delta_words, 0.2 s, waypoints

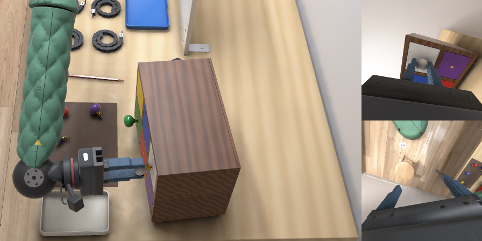R -582 822 759, 0 100 0, 79 0 61, 110. L 20 1057 664, 99 1 16, 0 100 -3, 29. Camera 1222, 8 80 60, 99 -10 0

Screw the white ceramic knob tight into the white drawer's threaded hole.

R right 0 tipaway 0 L right 1 up 1 away 1 tipnear 17 tipright 3 open 15
